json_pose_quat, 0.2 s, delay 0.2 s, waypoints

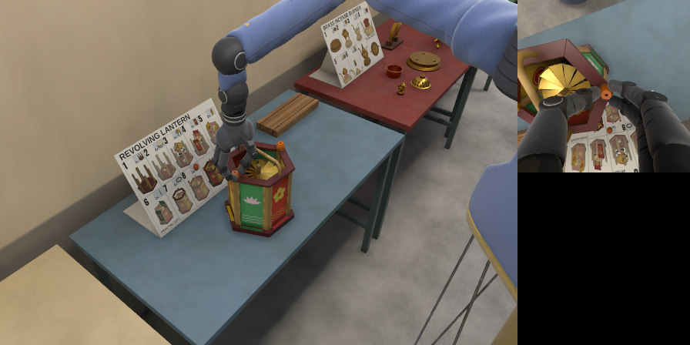R 627 -545 245, 1 -1 -100, 91 42 0, 12, tips 0 -17 175, 15 16 177, -15 20 178. Base. Camera 665 435 1078, -8 -75 -65, -99 11 0
{"arm": {"position": [0.627, -0.545, 0.245], "rotation": [0.004, 0.541, 0.841, -0.001], "gripper": 0.012, "thumb": [0.000, -0.017, 0.175], "index": [0.015, 0.016, 0.177], "middle": [-0.015, 0.020, 0.178]}, "base": [0.000, 0.000, 0.000]}

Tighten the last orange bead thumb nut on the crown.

{"arm": {"position": [0.625, -0.544, 0.243], "rotation": [0.003, 0.662, 0.749, -0.001], "gripper": 0.000, "thumb": [0.000, -0.002, 0.169], "index": [0.015, 0.007, 0.174], "middle": [-0.015, 0.003, 0.172]}}
